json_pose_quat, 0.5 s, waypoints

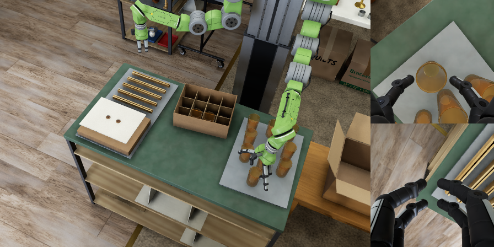R 268 -616 147, 0 0 -100, 81 59 0, 15, tips 19 -15 146, 18 15 147, -18 15 146, -18 -15 147. L 732 194 130, 26 -22 -94, -62 -78 1, 126, tips 18 98 131, 18 -104 128, -18 -38 147, -18 37 147. Base. Camera 1588 208 1482, -56 -23 -79, -42 91 3
{"right": {"position": [0.268, -0.616, 0.147], "rotation": [0.001, -0.453, -0.891, -0.001], "gripper": 0.015, "thumb": [0.019, -0.015, 0.146], "index": [0.018, 0.015, 0.147], "middle": [-0.018, 0.015, 0.146], "ring": [-0.018, -0.015, 0.147]}, "left": {"position": [0.732, 0.194, 0.130], "rotation": [0.059, 0.931, -0.323, 0.162], "gripper": 0.126, "thumb": [0.018, 0.098, 0.131], "index": [0.018, -0.104, 0.128], "middle": [-0.018, -0.038, 0.147], "ring": [-0.018, 0.037, 0.147]}, "base": [0.000, 0.000, 0.000]}

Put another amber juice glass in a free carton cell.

{"right": {"index": [0.018, 0.016, 0.147], "middle": [-0.018, 0.016, 0.146]}, "left": {"position": [0.731, 0.194, 0.105], "rotation": [0.059, 0.931, -0.322, 0.162], "thumb": [0.018, 0.098, 0.130]}}
